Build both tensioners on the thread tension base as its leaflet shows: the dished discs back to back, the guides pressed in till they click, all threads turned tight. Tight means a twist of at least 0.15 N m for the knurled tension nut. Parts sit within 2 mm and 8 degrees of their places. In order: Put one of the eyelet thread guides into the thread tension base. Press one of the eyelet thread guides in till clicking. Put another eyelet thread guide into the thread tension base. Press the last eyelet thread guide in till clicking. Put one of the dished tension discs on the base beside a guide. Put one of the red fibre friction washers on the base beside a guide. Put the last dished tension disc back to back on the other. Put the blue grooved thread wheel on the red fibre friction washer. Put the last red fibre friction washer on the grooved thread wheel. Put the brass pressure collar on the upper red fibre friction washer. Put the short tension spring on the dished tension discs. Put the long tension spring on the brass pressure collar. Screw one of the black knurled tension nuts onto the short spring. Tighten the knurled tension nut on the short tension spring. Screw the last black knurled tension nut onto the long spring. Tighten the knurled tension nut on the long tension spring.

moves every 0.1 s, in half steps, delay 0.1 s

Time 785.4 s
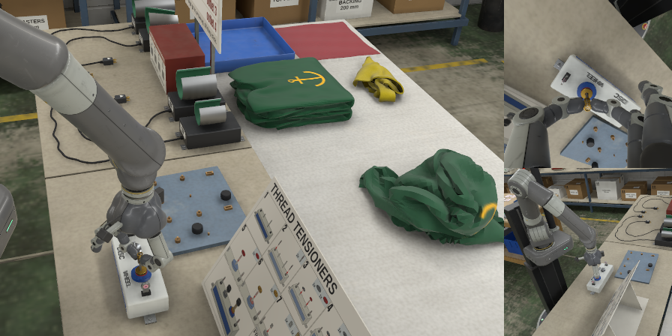C536 R452732480496600504419494559007t500483657i530596676m500513660r470594676e409586435

R500522500i500499500m500495497
R500512500t500501499m500498499
Rt500499500i500501500m500501500
Rt500498500i500501500m500502500
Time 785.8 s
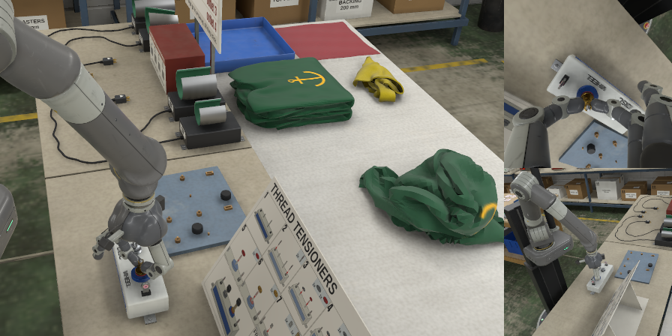C536 R452736480496600504419494559008t500482657i530595676m500514660r470594676e414588435

Rt500496500m500503500
Rt500495500m500504500
Ri500514492m500505500r500515492
Rt500498500i500520487r500520489
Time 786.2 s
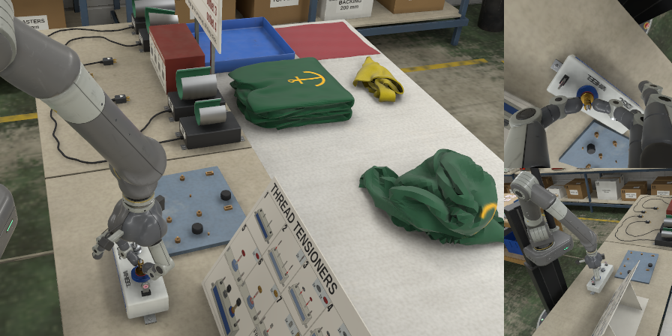C536 R452736480496600504419495559016t500478658i530597676m500518660r470595676e414588435

R500494500i500520487m500502500r500523485
R500472500i500515489r500515489
R500448500i500510493r500510492
R498434499i500506495r500506495
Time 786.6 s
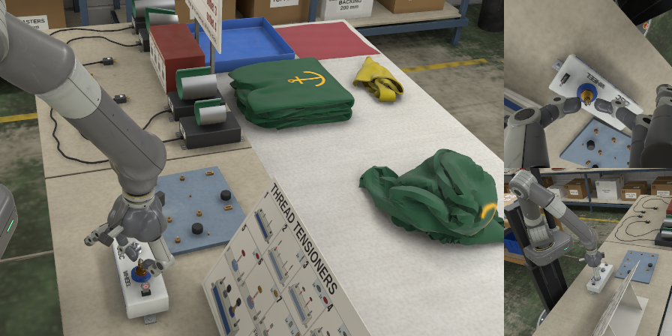C536 R452732480496600504419495559020t500477657i530620661m500521660r470619661e411587435

R498434499r500504497
R500458500
hold
hold
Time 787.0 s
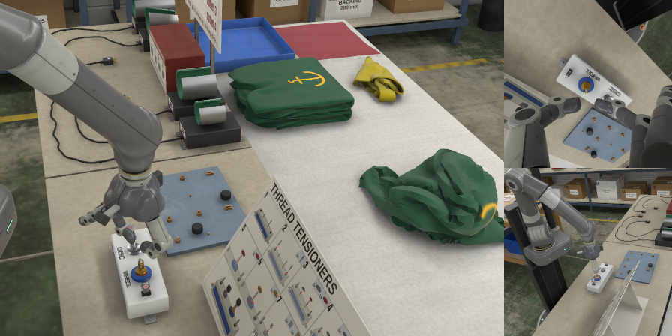C536 R451721480496600503419495559020t500477657i530623658m500521660r470625657e400581436

hold
Rt500500501
Rt500492508m500508507
Rt500472519m500530518
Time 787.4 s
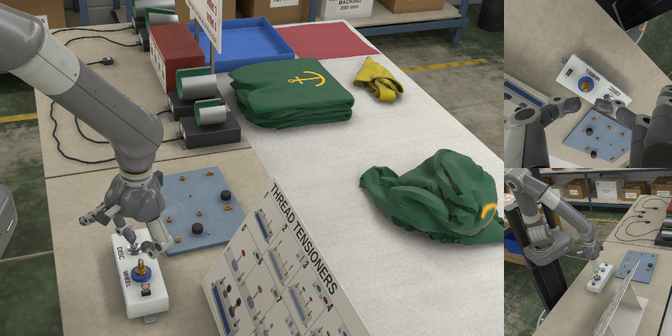C536 R452721480496600503419495559021t500476658i530623658m500521660r470625657e400581436

Rt500447520m500547519
Rt500444511m500554510
Rt500456500
Rm500524497
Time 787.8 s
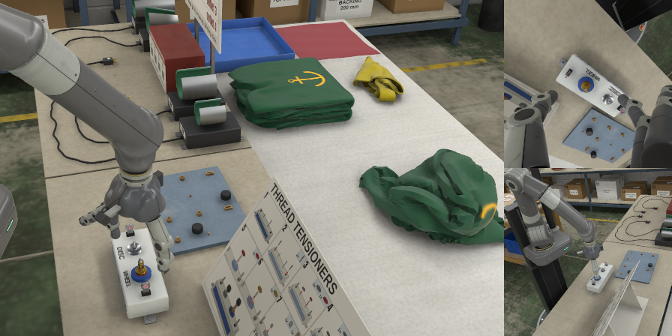C536 R452721480496600503419495559127t500424680i530623658m500575681r470625657e400581436

Rt500489497
hold
Rt500502499m500497499
R503500504t500511500m500488500
R505502507t500511500m500489500
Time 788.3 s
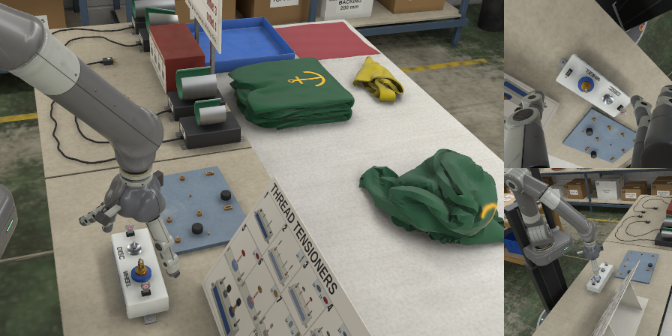C536 R452721480496600503419495559152t500409676i530623658m500589678r470625657e400581436

R509504514500502500500t500510499m500489499
R509504516500504500500t500508499m500489499
R512506520498506499500t500507500m500489500
R514506524498508499500t500506500m500488500
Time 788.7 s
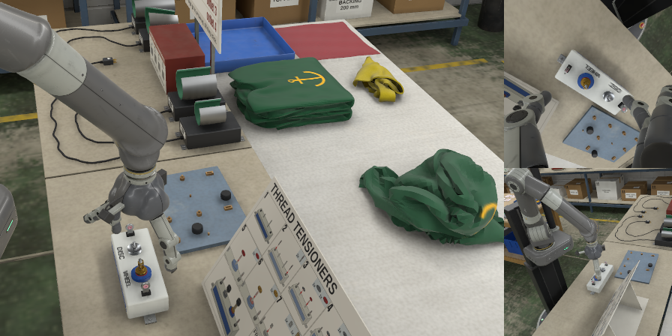C536 R453722483496600504420495560127t500422676i530623658m500573678r470625657e403582436

R516508529498508499500t500507500m500487500
R517508532501508498500t500507499m500488500
R519510536501510498500t500508499m500488500
R523510537498512499500t500508499m500488500
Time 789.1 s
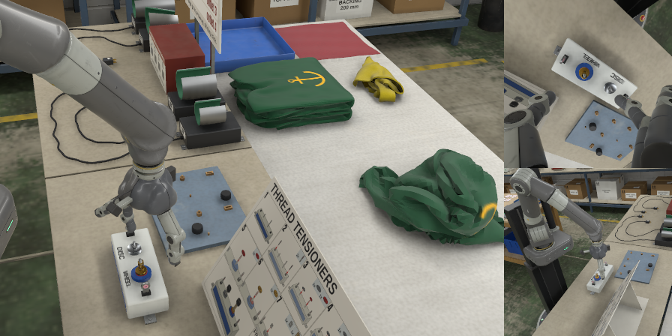C536 R457724489497600503424496565105t500430676i530623658m500558678r470625657e409585439

R524512540498512499500t500509500m500488500
R525512543499512497500t500510500m500488500
R523512542499512497500t500510500m500488500
R523512542499512497500t500510500m500488500
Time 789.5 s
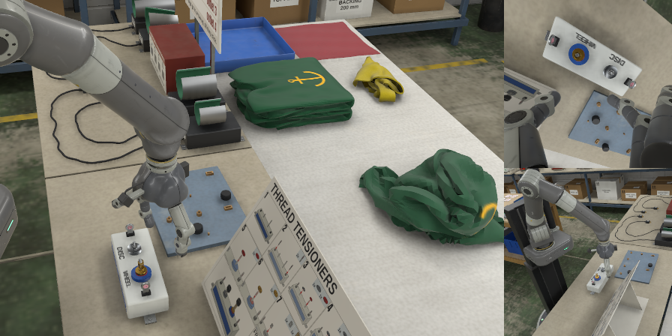C536 R462726498498600502431497572081t500439676i530623658m500544678r470625657e417588443

R523512542499512497500t500510500m500488500
R523512542499512497500t500512500m500495500
R524514540499512497500t500512500m500495500
R523514542501512498500t500512500m500496500
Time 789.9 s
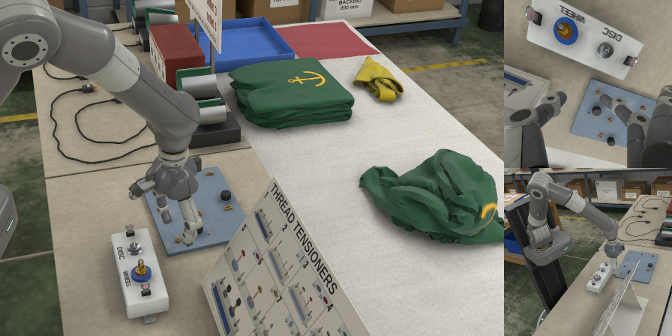C536 R467729507499600501438499578056t500451676i530623658m500531678r470625657e423593450

R523514542501512498500t500512500
R522512539498512499500t500512500
R519512536498510499500t500501500m500497500
R519512533499510497500t500503499i500499501m500493498r500498502
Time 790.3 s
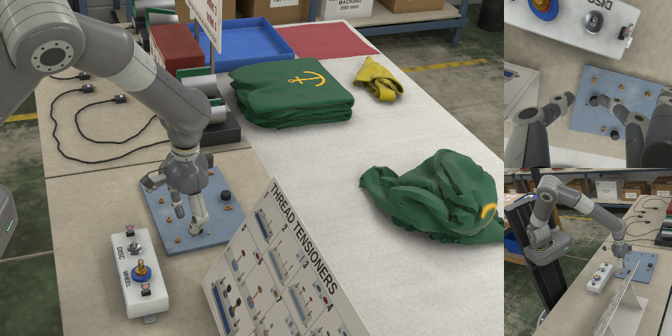C536 R472732516499600500446499584039t500465676i530623658m500527678r470625657e429598456

R517512527499508497500t500501500i500501499m500499500r500500499
R513512523501506498500t500504499i500501499m500497499r500499500
R511512517500506500500t500502500i500502498m500504501r500502498
R509510514m500501500r500503497
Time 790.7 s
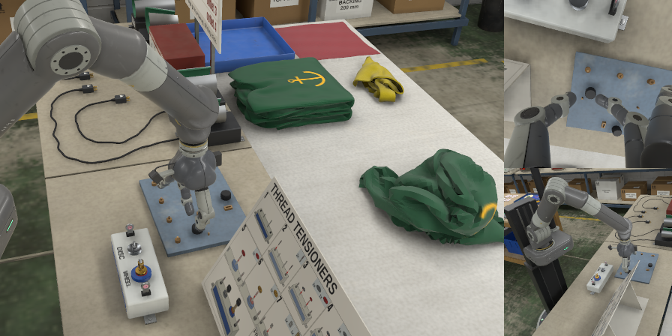C536 R476735523500600500451500587033t500467675i530623659m500524677r470621660e433602462

R504510509t500503500i500500499m500496499r500503498
R503508504501500498500t500499500i500502498m500501500r500504496
R500506500t500503499i500502498m500497499r500503497
Rt500502500i500505496m500504501r500503497
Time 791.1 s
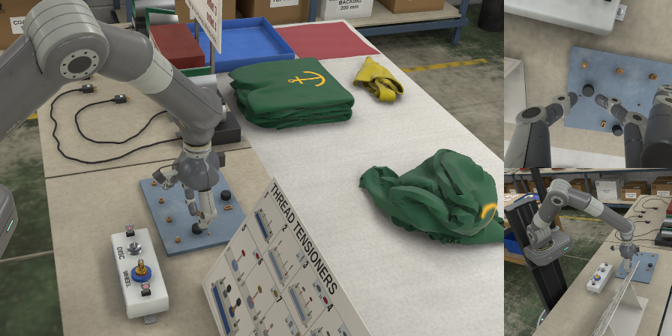C536 R478737525500600500453501588030t500469675i530620661m500523677r470622660e435604464

R500500500t500502501
Ri500504496m500504501
R500500500
R500510500i500501499
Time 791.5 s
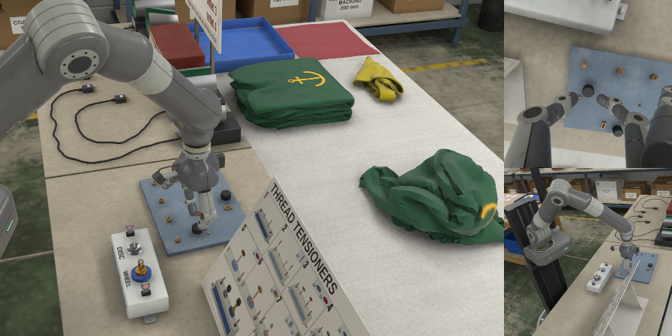C536 R477738525501600500453501588032t500471676i530624658m500526678r470625657e435604464

R498520499
R500526500
R500526500
R500522500
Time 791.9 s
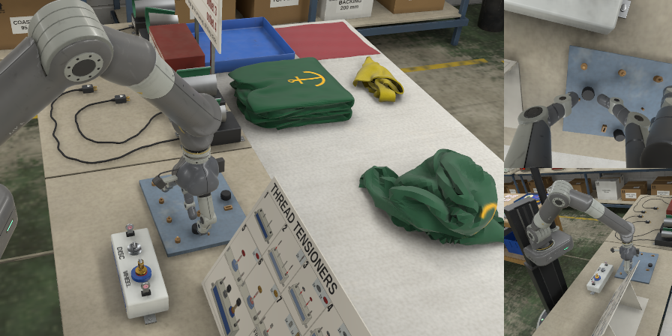C536 R477742525500600500453501588032t500471676i530625657m500527678r470625657e436606465

R500516500502500501500t500505500m500496500
R500508500t500506500
R500502500500500500500m500495500
Rt500506500m500496500
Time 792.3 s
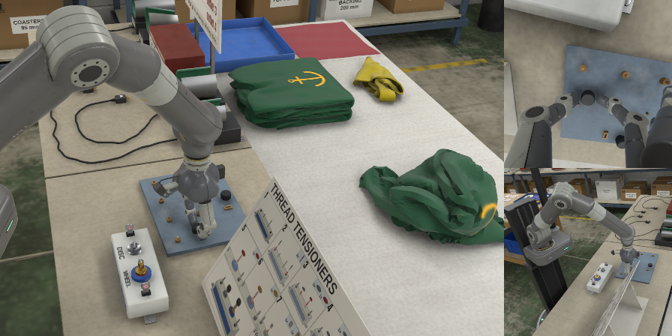C536 R477745525500600500453500588027t500474676i530625657m500524678r470625657e438608465

Rt500501500m500495500
Rt500509497i500497503m500488496r500497503
Rt500517493i500493506m500474489r500493506
Rt500525489i500493506m500465482r500493506
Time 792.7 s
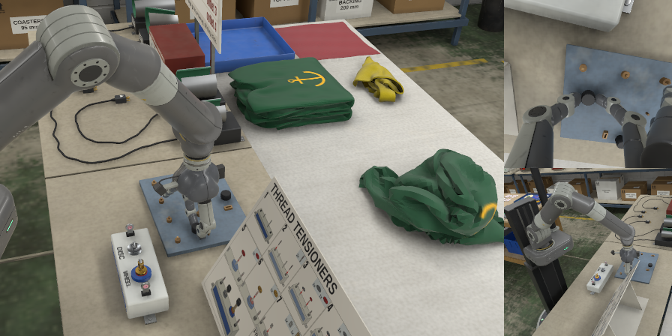C536 R477745525500600500453500588022t500477676i530625657m500522678r470624657e438608465

Ri500492506r500492506
R498498499t500524489i500492506m500464482r500492506
R494488494i500492506r500492506
R486476488500496500500i500492505r500492505
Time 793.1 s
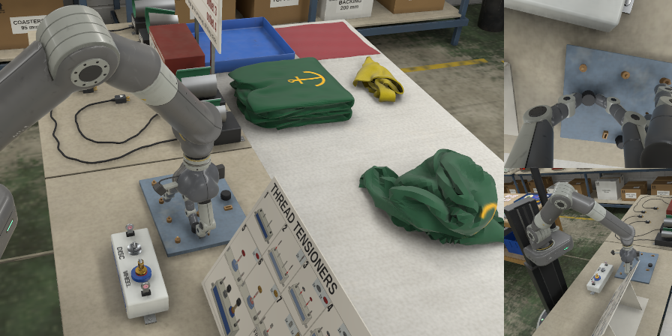C536 R477745525500600500453500588019t500479675i530615665m500521677r470615665e438608465

R470468475500488500500i500492505r500492505
R453464461500480500500t500523490i500492505r500492505
R438462451500472500500i500492505r500492505
R428460443499468502500e446450448
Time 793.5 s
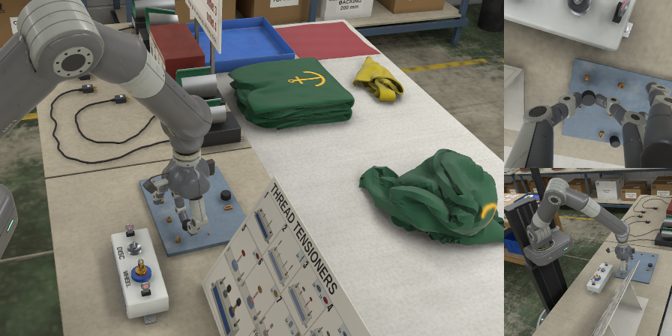C536 R471739520501600500445500584019t500479675i530605671m500521677r470605671e432601460

R424460439499468502500
R427464438499468502500
R430472444499472502500
R442482453499476502500
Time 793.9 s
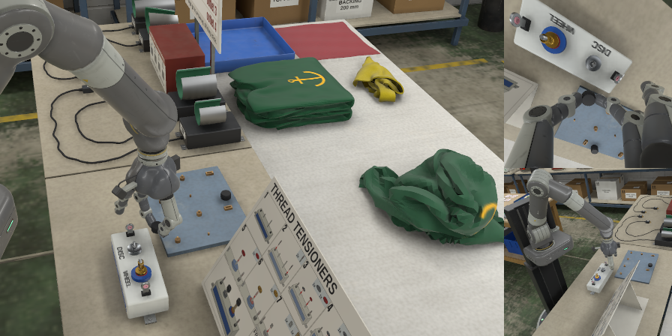C536 R455730506501600500426501568019t500479675i530600675m500521677r470600675e417589450

R463498468499486502500
R479512484499494502500
R492510493
hold
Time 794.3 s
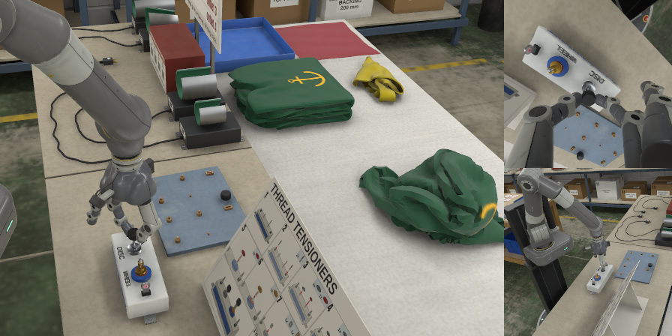C536 R445729499501600500419501558019t500479675i530600675m500521677r470599675e409584447

R500500500
hold
hold
R502502501
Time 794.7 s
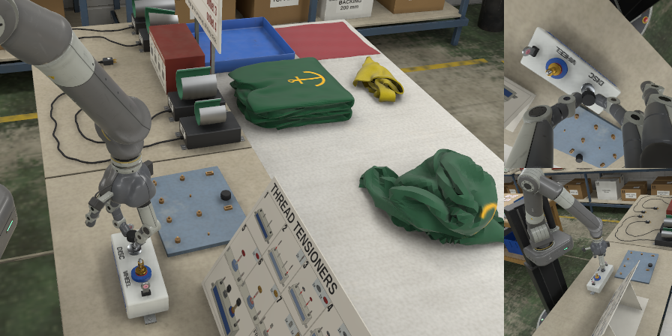C536 R445730499500600500419500558019t500479675i530600675m500521677r470599675e410585447

R503504499
R503506499
R500506500
R500506500
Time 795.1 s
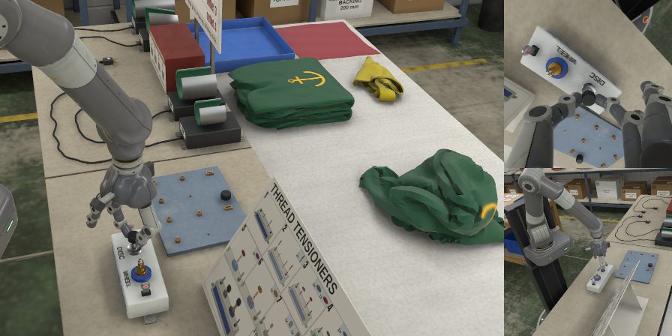C536 R446731499500600500419500558019t500479675i530600675m500521677r470599675e411585447

R500506500
hold
hold
R500502500500534500500
